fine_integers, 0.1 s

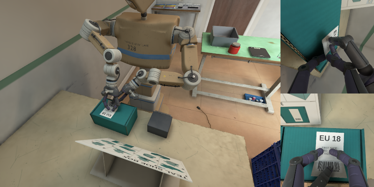R 511 -39 117, 42 0 -91, -2 -100 -2, 13, tips 0 -18 143, 0 12 143. L 466 -37 130, 63 -58 -51, 58 -8 81, 0, tips 0 5 146, 0 -10 147. Base. Camera 908 323 735, -66 -27 -70, -35 93 -3
51060,-3895,11706,-30585,392,-6694,1316,0,-1755,14293,0,1221,14309,46585,-3734,12965,17701,11673,2929,0,0,523,14628,0,-988,14713,0,0,0

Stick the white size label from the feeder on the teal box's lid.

50825,-4415,10596,-30789,339,-6562,2925,0,-2455,14693,0,2183,14656,46626,-3788,13257,17711,11673,2931,651,0,1123,14628,0,-1488,14613,-3,0,-1
